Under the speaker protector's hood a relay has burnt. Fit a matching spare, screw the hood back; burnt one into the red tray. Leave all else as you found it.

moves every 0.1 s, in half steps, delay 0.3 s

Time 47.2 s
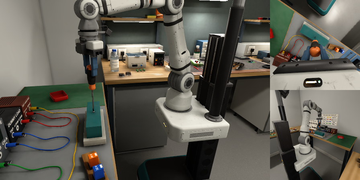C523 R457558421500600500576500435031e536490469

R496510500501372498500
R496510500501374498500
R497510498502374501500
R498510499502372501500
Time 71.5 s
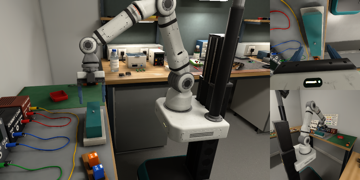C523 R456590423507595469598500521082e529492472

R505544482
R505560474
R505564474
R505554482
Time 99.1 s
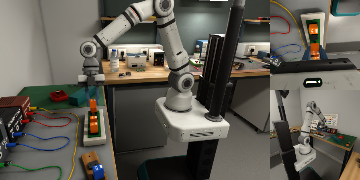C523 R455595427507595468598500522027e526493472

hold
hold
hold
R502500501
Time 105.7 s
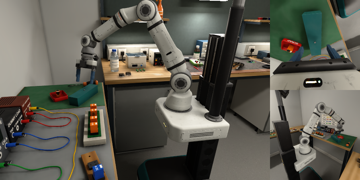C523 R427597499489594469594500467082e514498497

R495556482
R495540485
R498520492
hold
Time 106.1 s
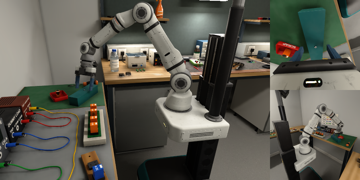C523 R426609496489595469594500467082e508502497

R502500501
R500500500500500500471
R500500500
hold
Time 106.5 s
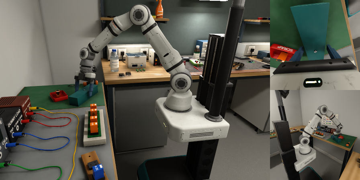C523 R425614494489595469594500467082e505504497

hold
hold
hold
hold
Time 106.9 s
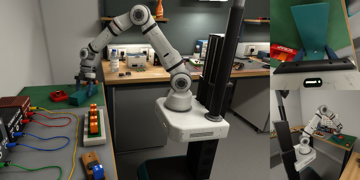C523 R425614494489595469594500467070e505504497

R500500500500500500494
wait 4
R500482500
R500462500
R502432501
R503414499
R507410493500498500500
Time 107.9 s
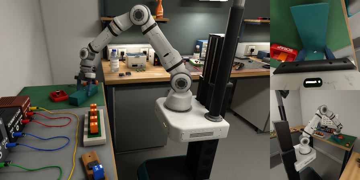C523 R425614494489595469594500467058e506504497

R516422479500494500500
R531442456500490500500
R546462432500484500500
R561482413500480500500
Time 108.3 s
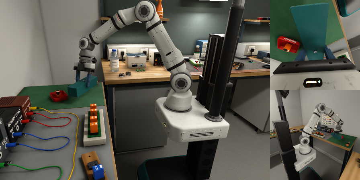C523 R426598493489595469594500467058e513499495

R568494401500478500500
R573500397498476499500
R574500396498474499500
R573500397500476500500
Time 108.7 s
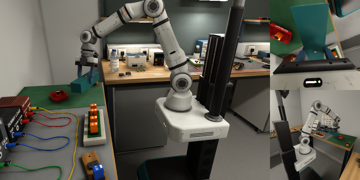C523 R434590481492595469597501477058e522493490

R573500397500476500500
R573500397498476499500
R573500397498476499500
R572500399498476499500
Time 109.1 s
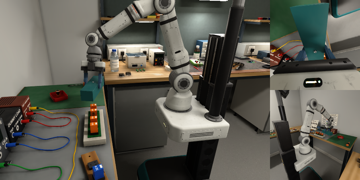C523 R449590459498595468600501494058e532489484

R570500402500478500500
R555500422498482499500
R540498442498486499500
R520498470
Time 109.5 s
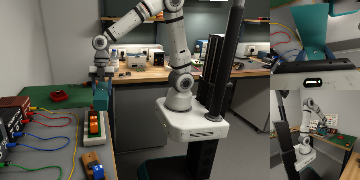C523 R465590438503595468599500511058e540488479

hold
hold
hold
hold
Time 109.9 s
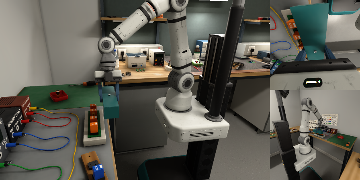C523 R473590426507595468598500521058e543487477

R480500490
R458500477
R438500467
R435500465
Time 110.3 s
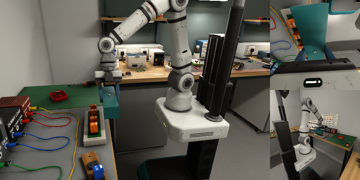C523 R473590426507594468598500521058e543487477

R444510469500500500500
R458528477
R477544488
R492552497
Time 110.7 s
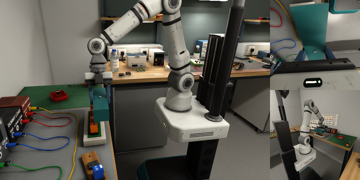C523 R463591420507595468598500521058e533490472

R500546500
R502534501
R502516501
hold
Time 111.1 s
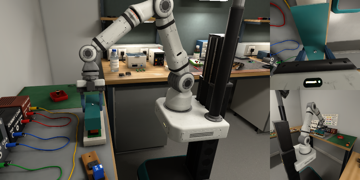C523 R457599417507595468598499521058e525494468

hold
R500500500500498500500
R500502500
R500504500
R500504500
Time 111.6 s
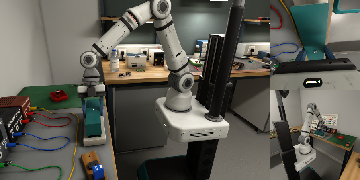C523 R457604417507595468598500521058e523495467

R500504500
R500504500
R502504501
R502504501
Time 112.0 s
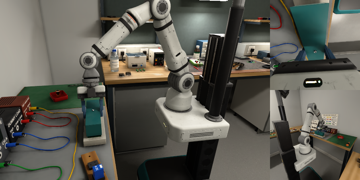C523 R457605417507595468598500522058e522495467

R500506500
R500504500
R500506500
R500506500
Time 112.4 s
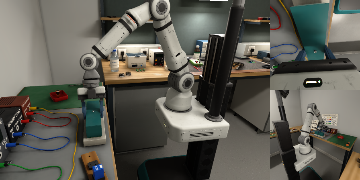C523 R457606417508595468598500522058e522496467

hold
hold
R500500500500500500500
hold
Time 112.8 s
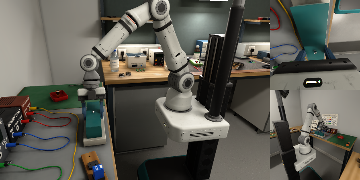C523 R457607417507594468598500522058e521496466

hold
hold
R500498500
hold
hold
hold
R500500500500500500524
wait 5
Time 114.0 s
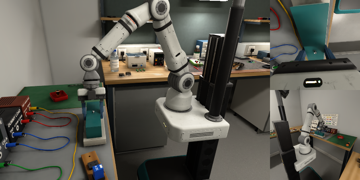C523 R457607417507594468598500521061e521496466

hold
hold
R499476509
R495450523502498501474
R491436547506492509500
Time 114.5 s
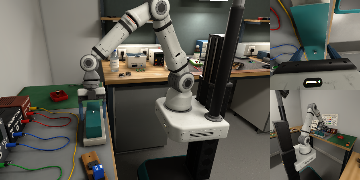C523 R457607417507594468598500521082e521496466

R488442571511484516500
R481460600519476526500
R476476622527468536500
R475486631530462538500
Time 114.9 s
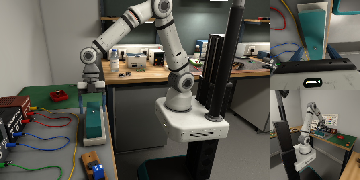C523 R456600420507595469597501523082e525493470

R475486634528460537500
R475488634528460530500
R477492635527460525500
R478494633525458516500
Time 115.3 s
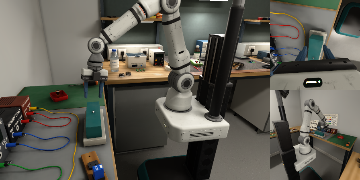C523 R452593444489598484588517545056e536489477

R481496633524458511500
R481498633523460505500
R482502631522460502500
R481504633522460502500
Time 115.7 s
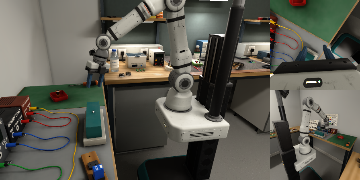C523 R447591468475597495570522568056e542487483

R480506630519458503500
R480510630517456504500
R481514628514456504500
R480520627511456505500
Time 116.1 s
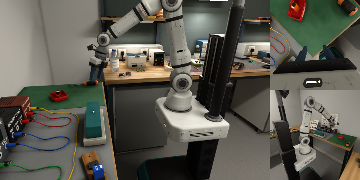C523 R443591499471596502543511590056e540487488

R481522626508454505500
R480526623505454508500
R483526615503454507500
R487522594503462507500
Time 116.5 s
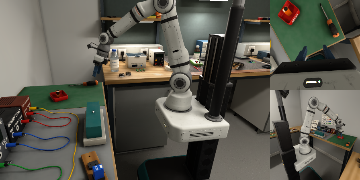C523 R439593525468595501512503599056e533490497

R490518567504472505500
R496508536502486504500
R499502513
R500500500500500500500
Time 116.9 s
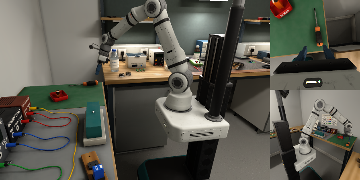C523 R436598548464593492481501598056e525496510

hold
R498504499500500500494
R492524495500502500500
R482552491
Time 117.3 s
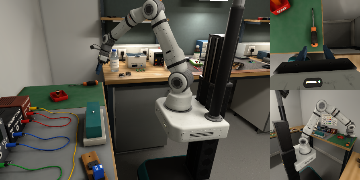C523 R435599553463593491475500597056e523497513

R473574490
R472578492
R477564492500502500500
R482548495
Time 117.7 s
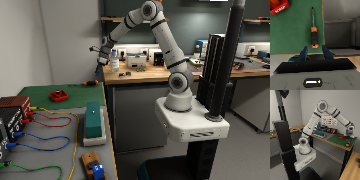C523 R434602552463593491476500597050e520499514

R489526498
hold
hold
R501498498500500500492
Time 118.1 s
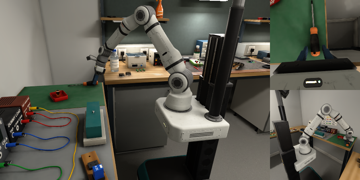C523 R429617550464593491477500597050e512505517

hold
hold
R502498501500500500492
hold
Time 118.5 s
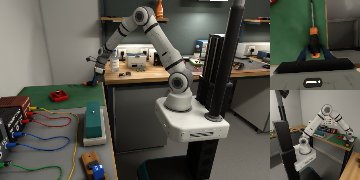C523 R428619550464593491477500597049e511506518

R500500500500500500492
R500500500
hold
hold
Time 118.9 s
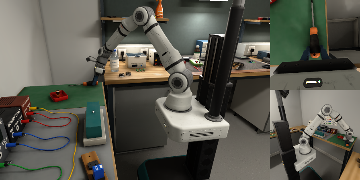C523 R428619550464593491477500597034e511506518

R500500500500500500492
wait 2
R504474493
R513448484501500498500
R527430470502500497500
R544430454502500494500
R559438434502500489500
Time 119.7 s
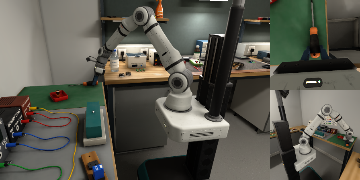C523 R428619550464593491477500597033e512505517

R576448416503500485500
R583456408504500483500
R587458406504500483500
R587458406502500482500
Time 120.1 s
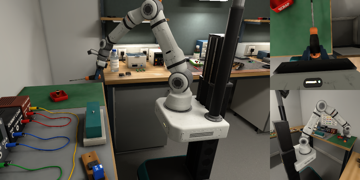C523 R437604541468594493477500597033e523496508

R586458403503500481500
R586460403503500481500
R588458404504502483500
R588458404502502482500
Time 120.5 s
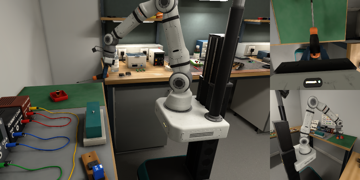C523 R454595521479598496477499597033e539488495

R588458404502500482500
R585458405503500481500
R586458403503500481500
R585460402502500482500
